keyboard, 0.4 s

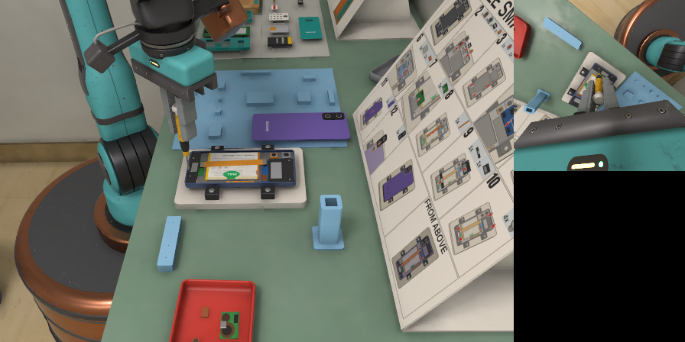R -114 387 535, 0 100 0, -73 0 69, 15. Camera 1364, -2 66 75, 100 3 0

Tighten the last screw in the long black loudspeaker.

> d1 s1 e47 x15
